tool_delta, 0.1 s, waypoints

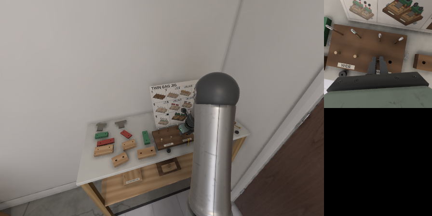R 130 627 583, -22 92 34, 84 0 54, 9. Base. Camera 676, 0 59 81, 100 0 0

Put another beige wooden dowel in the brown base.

R497501504500500500491 B500500500
